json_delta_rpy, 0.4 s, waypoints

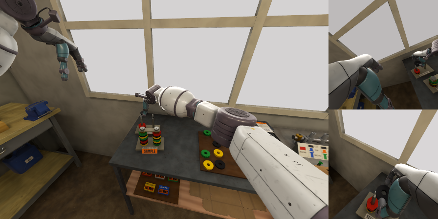R 913 238 174, -6 29 -96, 98 19 0, 30, tips 24 24 136, 24 93 137, 9 56 78. L 669 460 530, 0 0 -100, -99 -17 0, 119, tips 22 14 152, 30 -130 154, 6 -130 154. Base. Camera 172 8 662, 85 9 -52, 10 -99 0

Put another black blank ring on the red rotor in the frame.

{"right": {"position": {"x": -4.4, "y": 26.6, "z": -15.8}, "rotation": {"roll": -0.2, "pitch": -0.1, "yaw": -0.1}, "grip": 0.13, "thumb": {"thumb_x": 1.0, "thumb_y": 10.0, "thumb_z": -3.0}, "index": {"index_x": 1.2, "index_y": -9.5, "index_z": -2.6}, "middle": {"middle_x": 0.0, "middle_y": -0.6, "middle_z": 0.6}}, "left": {"position": {"x": -0.1, "y": 0.9, "z": -0.2}, "rotation": {"roll": -0.1, "pitch": 0.0, "yaw": 0.0}}, "base": {"forward": -0.1, "left": 0.1, "turn_left": 0.0}}
